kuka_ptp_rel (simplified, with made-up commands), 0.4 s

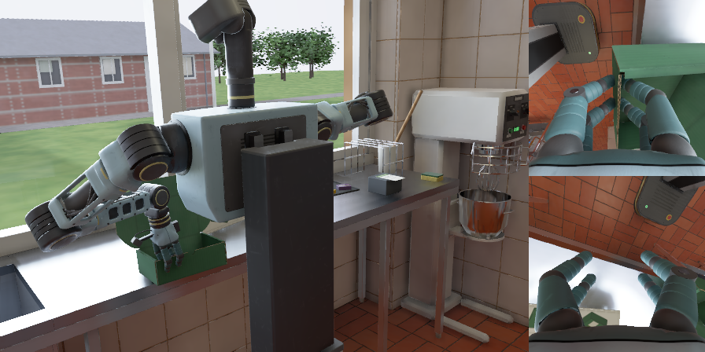R joints 29 99 -52 132 81 -66 -74, 322 -355 1069, 2 4 -100, -36 93 3, 64, tips 19 -40 131, 19 40 131, -19 40 131, -19 -40 131. L joints 44 40 -77 118 52 -80 -110, 351 62 994, 5 -18 -98, 100 -6 6, 0, tips 19 5 130, 19 -8 131, -19 -7 130, -19 6 131. Torso joints 896. Base. Camera -813 630 1553, 76 -61 -24, -63 -78 -4

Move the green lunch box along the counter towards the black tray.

R: PTP_REL {A1 -0.10, A2 3.66, A3 -1.16, A4 -1.29, A5 2.43, A6 1.78, A7 5.33}
R: GRIP(63.6)
L: PTP_REL {A1 1.39, A2 -2.78, A3 -0.62, A4 -1.30, A5 -0.12, A6 -0.58, A7 -2.34}
L: GRIP(0.1)
L: SET_thumb({thumb_x 0.0, thumb_y -1.8, thumb_z -2.2})
L: SET_index({index_x 0.0, index_y 2.6, index_z -4.2})
L: SET_middle({middle_x 0.0, middle_y 2.5, middle_z -3.1})
L: SET_ring({ring_x 0.0, ring_y -1.8, ring_z -3.6})
